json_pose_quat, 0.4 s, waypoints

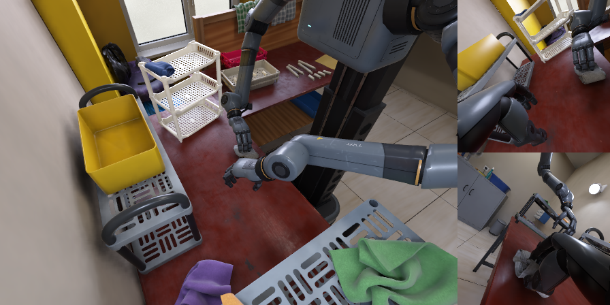R 312 -112 27, 11 48 -87, 20 84 49, 24, tips 17 25 123, 25 65 125, 6 65 125, -14 66 121. L 451 113 152, 3 -4 -100, -52 85 -4, 52, tips 17 -12 124, 27 -81 125, 6 -81 124, -16 -81 121. Base. Camera 666 444 743, -29 -59 -75, -88 47 -3
{"right": {"position": [0.312, -0.112, 0.027], "rotation": [0.027, 0.114, 0.960, 0.254], "gripper": 0.024, "thumb": [0.017, 0.025, 0.123], "index": [0.025, 0.065, 0.125], "middle": [0.006, 0.065, 0.125], "ring": [-0.014, 0.066, 0.121]}, "left": {"position": [0.451, 0.113, 0.152], "rotation": [0.007, -0.269, 0.963, -0.021], "gripper": 0.052, "thumb": [0.017, -0.012, 0.124], "index": [0.027, -0.081, 0.125], "middle": [0.006, -0.081, 0.124], "ring": [-0.016, -0.081, 0.121]}, "base": [0.000, 0.000, 0.000]}

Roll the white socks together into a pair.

{"right": {"position": [0.312, -0.112, 0.023], "rotation": [0.028, 0.114, 0.959, 0.256], "gripper": 0.010, "thumb": [0.017, 0.030, 0.123], "index": [0.024, 0.055, 0.124], "middle": [0.006, 0.056, 0.124], "ring": [-0.014, 0.057, 0.121]}, "left": {"gripper": 0.051, "thumb": [0.017, -0.013, 0.124], "middle": [0.006, -0.082, 0.124]}}
